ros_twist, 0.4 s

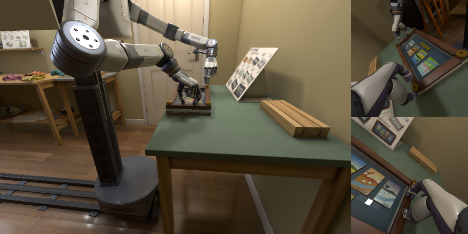R 395 -221 859, 0 1 -100, 98 -22 0, 33, tips 14 22 124, 23 70 125, 6 70 125, -10 40 65, -21 39 59. L 553 94 887, 0 0 -100, 28 96 0, 34, tips 15 -22 124, 24 -71 125, 6 -71 125, -10 -40 66, -21 -39 60. Base. Camera 303 -887 1078, 4 92 -40, 100 -6 -3

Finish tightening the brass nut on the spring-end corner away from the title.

right_twist: {linear: {x: 0.000, y: 0.000, z: 0.000}, angular: {x: 0.00, y: 0.00, z: 0.00}}
right_gripper: {position: 0.013}
right_thumb: {thumb_x: 0.001, thumb_y: 0.020, thumb_z: -0.004}
right_index: {index_x: -0.001, index_y: -0.008, index_z: -0.002}
right_middle: {middle_x: 0.000, middle_y: -0.009, middle_z: -0.003}
right_ring: {ring_x: 0.000, ring_y: 0.000, ring_z: -0.010}
right_little: {little_x: 0.002, little_y: 0.000, little_z: -0.006}
left_twist: {linear: {x: 0.000, y: -0.002, z: -0.036}, angular: {x: -0.01, y: -0.02, z: 0.00}}
left_gripper: {position: 0.034}
left_thumb: {thumb_x: 0.000, thumb_y: 0.000, thumb_z: 0.000}
left_index: {index_x: 0.000, index_y: 0.000, index_z: 0.000}
left_middle: {middle_x: 0.000, middle_y: 0.000, middle_z: 0.000}
left_ring: {ring_x: 0.000, ring_y: 0.000, ring_z: 0.000}
left_little: {little_x: 0.000, little_y: 0.000, little_z: 0.000}
cmd_vel: {linear: {x: 0.000, y: 0.000}, angular: {z: 0.000}}
